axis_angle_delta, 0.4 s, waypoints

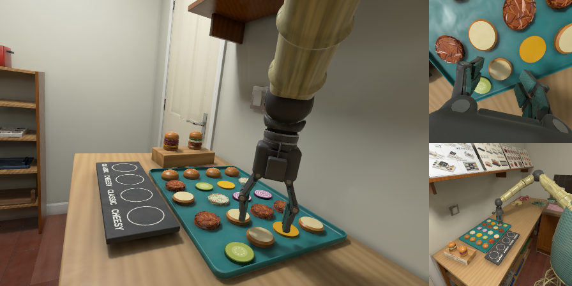R 755 -248 61, 0 0 -100, 70 -71 0, 73. Base. Camera 415 -539 285, 54 81 -21, 84 -53 14

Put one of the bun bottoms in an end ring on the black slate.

position: -0.1 -0.2 -3.7; rotation: -0.01 0.98 -0.19 0.1
base: 0.0 0.0 0.0
